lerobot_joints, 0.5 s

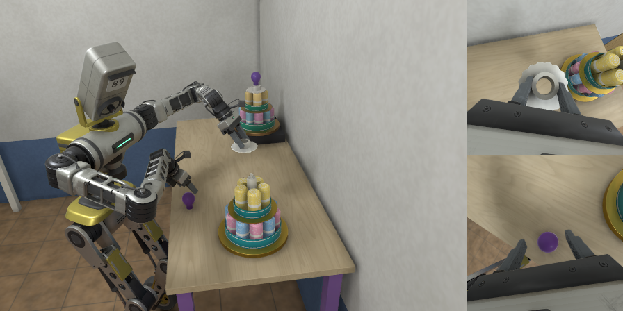R joints 80 6 -96 122 -125 68 49, 268 132 902, 16 48 -86, 95 -33 0, 78. L joints 100 74 -83 125 -106 80 53, 455 295 1055, 57 1 -82, 2 -100 0, 48. Torso joints 390. Base. Camera 935 -900 1707, -35 80 -48, 92 38 -5
{"right_j1.pos": 80.1, "right_j2.pos": 6.1, "right_j3.pos": -96.0, "right_j4.pos": 121.5, "right_j5.pos": -124.5, "right_j6.pos": 68.5, "right_j7.pos": 49.5, "right_grip.pos": 71, "left_j1.pos": 99.7, "left_j2.pos": 74.1, "left_j3.pos": -82.8, "left_j4.pos": 125.1, "left_j5.pos": -105.9, "left_j6.pos": 80.4, "left_j7.pos": 52.8, "left_grip.pos": 44, "t1.pos": 390.0, "forward.pos": 0.0, "left.pos": 0.0, "turn_left.pos": 0.0}

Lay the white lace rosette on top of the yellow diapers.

{"right_j1.pos": 80.1, "right_j2.pos": 6.1, "right_j3.pos": -95.9, "right_j4.pos": 121.6, "right_j5.pos": -124.4, "right_j6.pos": 68.5, "right_j7.pos": 49.4, "right_grip.pos": 71, "left_j1.pos": 101.9, "left_j2.pos": 54.1, "left_j3.pos": -82.1, "left_j4.pos": 111.0, "left_j5.pos": -100.0, "left_j6.pos": 77.2, "left_j7.pos": 41.6, "left_grip.pos": 41, "t1.pos": 389.5, "forward.pos": -0.1, "left.pos": 0.0, "turn_left.pos": 0.0}
